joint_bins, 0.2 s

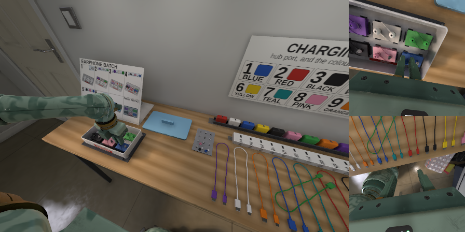R joints 121 108 -94 136 140 -128 74, 304 -439 931, 1 0 -100, 0 -100 0, 56. L joints 106 81 -110 127 106 -91 74, 390 359 806, 0 0 -100, -1 -100 0, 12. Torso joints 219. Base. Camera 196 27 1255, 67 24 -70, 34 -94 0

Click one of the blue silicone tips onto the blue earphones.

128 128 128 128 128 128 128 130 128 128 128 128 128 128 128 50 128 128 128 128
